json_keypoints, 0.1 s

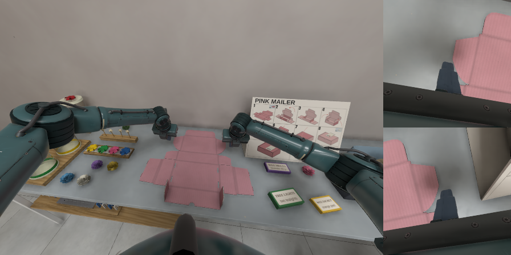R 571 -227 53, 36 -11 -92, -18 -98 5, 0. L 631 98 57, 38 -4 -92, -19 -98 -4, 0. Base. Camera 115 -3 525, 79 -3 -61, -4 -100 0
{"right": {"points": [527.7, -214.1, 164.0, 573.2, -217.5, 52.6, 569.6, -237.1, 53.5]}, "left": {"points": [585.0, 102.3, 167.5, 629.2, 88.0, 56.4, 633.0, 107.6, 57.2]}, "base": [0.0, 0.0, 0.000]}

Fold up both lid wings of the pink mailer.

{"right": {"points": [555.4, -218.5, 146.0, 604.6, -223.5, 36.2, 601.0, -243.4, 37.4]}, "left": {"points": [611.5, 96.2, 149.2, 660.5, 81.6, 40.1, 664.3, 101.4, 41.0]}, "base": [-0.1, -0.1, 0.000]}
